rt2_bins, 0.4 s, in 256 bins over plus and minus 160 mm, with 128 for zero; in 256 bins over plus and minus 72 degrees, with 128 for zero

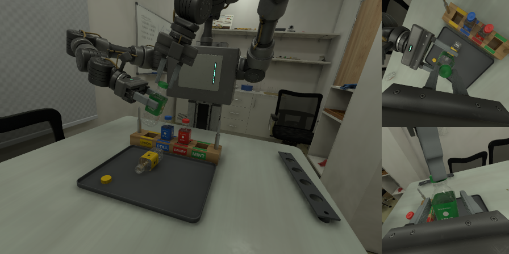R 541 -13 253, -8 94 -34, 100 8 -3, 70. L 541 3 316, 0 -34 -94, -36 88 -31, 30. Base. Camera 1042 237 370, -91 -25 -33, -30 95 9

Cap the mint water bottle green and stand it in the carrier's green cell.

0 130 109 134 127 128 128 93 120 144 123 129 129 131 254 128 128 128
